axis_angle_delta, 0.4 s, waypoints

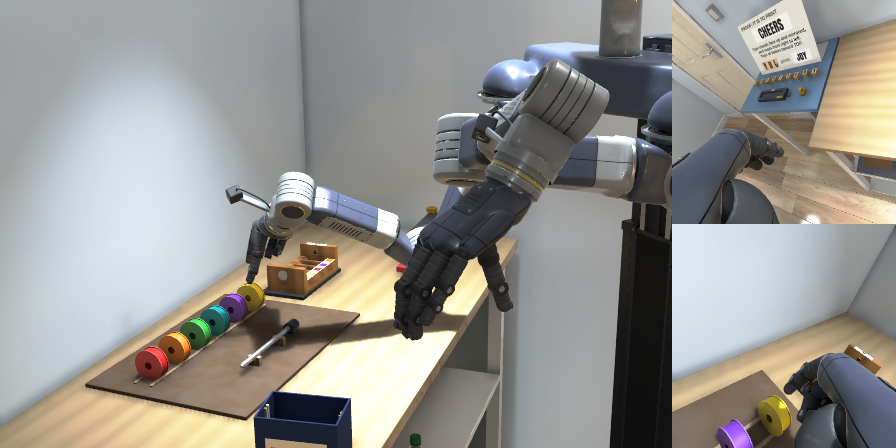R 498 -490 119, 31 -21 -93, -29 -95 12, 49, tips 15 3 124, 15 90 125, 6 43 74, -10 40 66, -22 39 60. L 533 360 339, 0 0 -100, -100 0 0, 96, tips 15 12 123, 21 -106 124, 4 -106 125, -13 -107 122, -28 -104 102. Base. Camera 963 1092 682, -37 -89 -28, -92 39 -3

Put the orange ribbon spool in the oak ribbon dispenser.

right position: 6.6 4.3 -0.1; rotation: 0.05 0.35 0.93 25.3; gripper: 5.0; thumb: 0.0 -0.1 0.0; index: 0.0 0.0 0.0; middle: 0.0 0.0 0.0; ring: 0.0 0.0 0.0; little: 0.0 0.0 0.0
left position: 0.0 0.0 0.0
base: 0.0 0.0 0.0
